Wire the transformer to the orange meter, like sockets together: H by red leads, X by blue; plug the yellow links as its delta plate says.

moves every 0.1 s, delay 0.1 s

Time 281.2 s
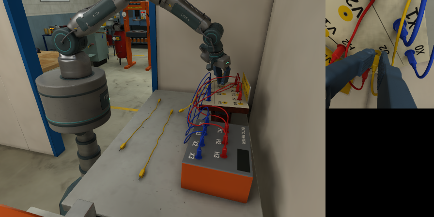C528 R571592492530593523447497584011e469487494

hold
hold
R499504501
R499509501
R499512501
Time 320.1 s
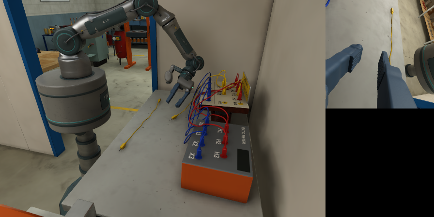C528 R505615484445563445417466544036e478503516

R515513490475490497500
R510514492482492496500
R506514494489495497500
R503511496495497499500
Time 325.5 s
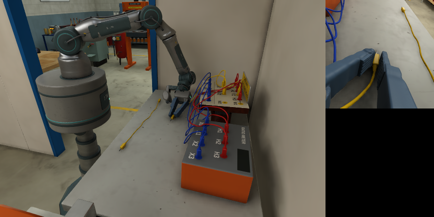C528 R508631477462552424414510549011e482517521

R495466496501502498500
R493456497503505497500
R491446496505509493500
R490441494507513489500
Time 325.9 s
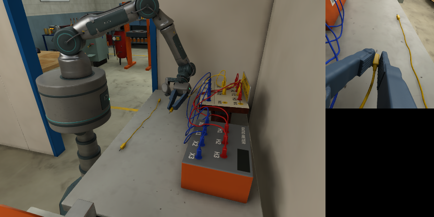C528 R506617476461556427416511553011e479505519

R493440491508516486500
R498442489509517485500
R511449486510518485500
R524455484510518484500
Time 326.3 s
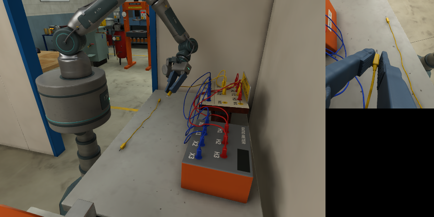C528 R504593472460572443433520571011e466481511

R536461483510519483500
R543465483510518481500
R547468484510518480500
R549471484510518479500
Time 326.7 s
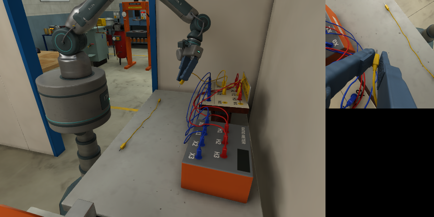C528 R520578465468588465460521589011e459473500

R550472485510517478500
R551472485510516478500
R552472484510516478500
R554473483509516478500
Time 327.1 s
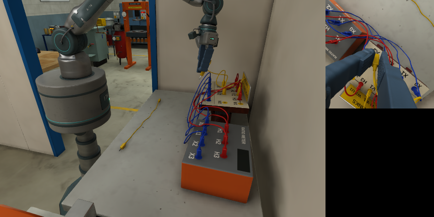C528 R541566458490598484488515598011e459474492

R556476483508515479500
R557480483508513480500
R556491483507511481500
R551502484506510483500
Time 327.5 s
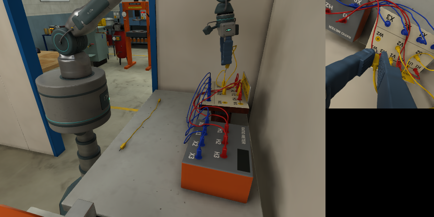C528 R564556450516599495511503599011e463482484

R538515489504508487500
R525524494502505490500
R512526498501503494500
R504523500
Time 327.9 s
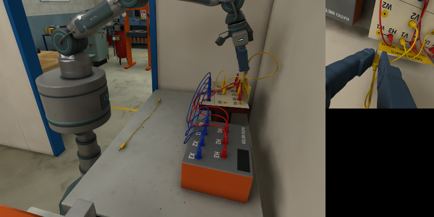C528 R579563445532595498521495598011e468493479

R500517501500501499500
R499511502
R498504502
hold
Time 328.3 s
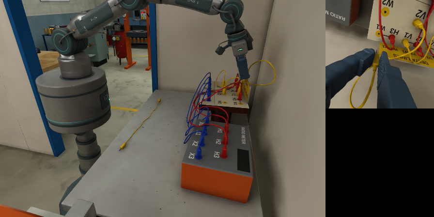C528 R580569444533594498522494597011e469495478

R498499501
hold
hold
R498498496
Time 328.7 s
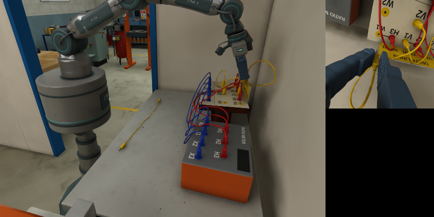C528 R579570444533594498522494597011e469495478

R498499492
R498502491
R499507495
R498516499
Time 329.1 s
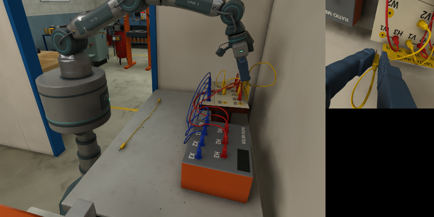C528 R579571441533594498522494597011e470497477

R498524501
R498530501
R499531501
R498526501
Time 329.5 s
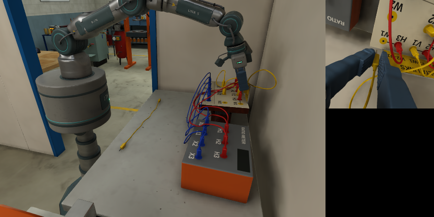C528 R579581441533594498522494597011e471500476

R498518502
R498509505
R498504509
R497498511
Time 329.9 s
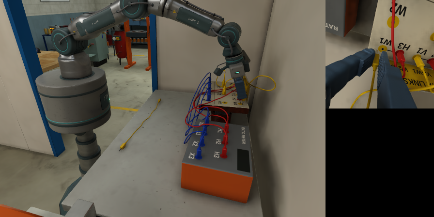C528 R579589441533594498522494597011e472502476

R494495511
hold
R497497503
hold
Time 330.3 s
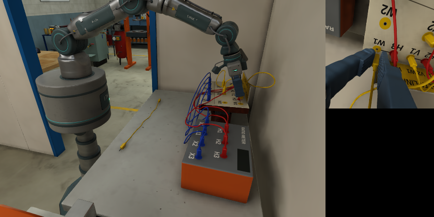C528 R578588445533594498522494597011e471499478

hold
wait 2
R498498502
R498498503
hold
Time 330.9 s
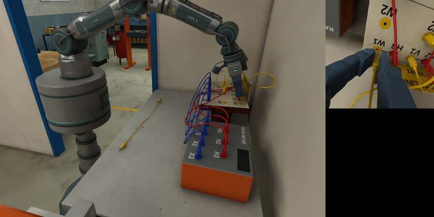C528 R578588445533594498522494597011e471499478

hold
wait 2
R498499500
R500501500
R502503501
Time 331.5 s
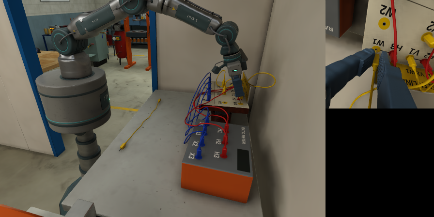C528 R578588445533594498522494597011e471499478

R501505501
R499505501
R498505501
R498505502
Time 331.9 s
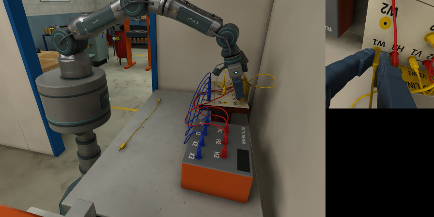C528 R579590445533594498522494597011e472501478

R498504502
hold
hold
hold
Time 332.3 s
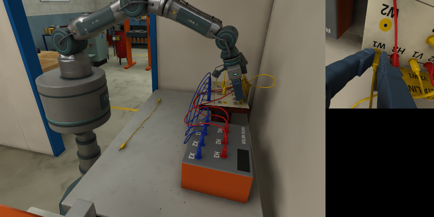C528 R579592445533594498522495597011e472501478

R499505502
R499509502
R499513502
R499515502
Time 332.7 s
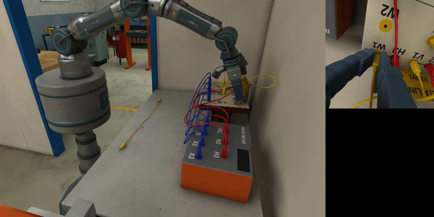C528 R579593445534594497522495597011e472502477

R499516502
R499516502
R499512502
R499511502
R499506502
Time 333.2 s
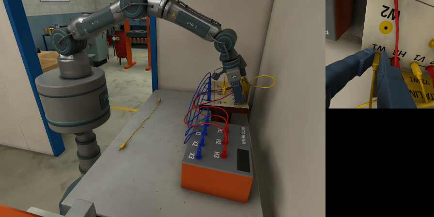C528 R579594444534594497522495597011e473503477

R499500502
R499498502
R499496502
hold
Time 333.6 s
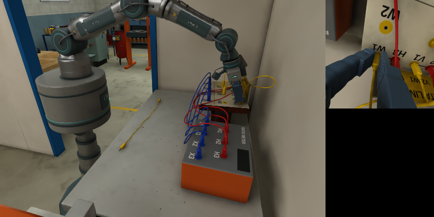C528 R579594444533594497522495597011e473502477

hold
R498498501500500500500
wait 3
R498497502500500500510
R499496502500500500509
R499496503501500500500
